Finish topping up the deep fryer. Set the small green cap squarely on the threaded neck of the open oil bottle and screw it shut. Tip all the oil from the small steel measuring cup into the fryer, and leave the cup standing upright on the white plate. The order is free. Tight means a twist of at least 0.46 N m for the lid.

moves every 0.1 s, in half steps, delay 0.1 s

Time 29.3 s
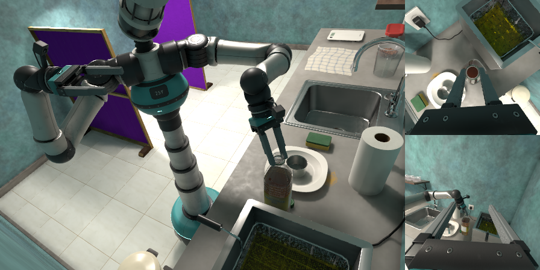C540 R434567388598508480480502402080e356626404 L523642380520590462412500453032e544603460

L422508537
L436514532
L451520523
L467524517
L483522508
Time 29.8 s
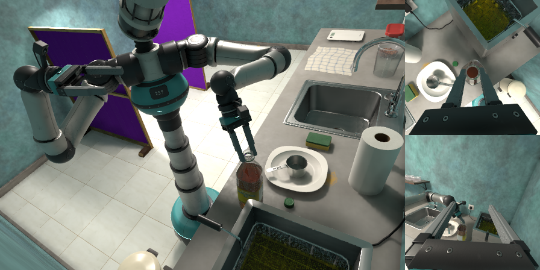C540 R434567388598508480480502402080e356626404 L506646388520590462412500453032e542605457

L492518504
L496512502
L499506502
hold
hold
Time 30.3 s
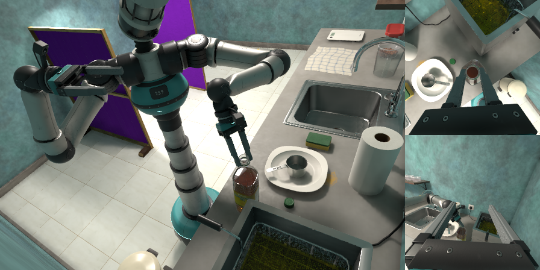C540 R434567388598508480480502402080e356626404 L504652389520590462412500453032e542607456

L499496502
L499500502
L499504502
L499496502
hold
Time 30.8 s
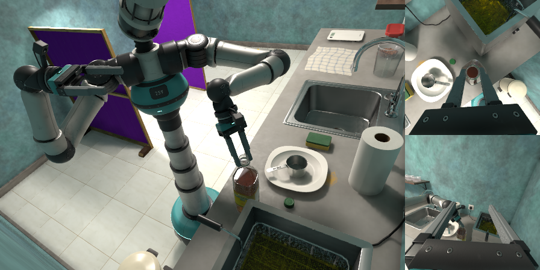C540 R434567388598508480480502402080e356626404 L503652390520590462412500453032e542607456

hold
hold
hold
hold
L501500498500500500520
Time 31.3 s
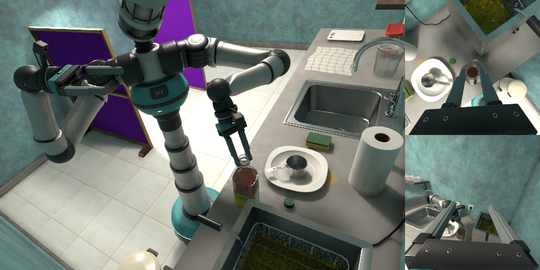C540 R434567388598508480480502402080e356626404 L503652390520591462412500453032e542607457

hold
hold
hold
L499500502
L499482504
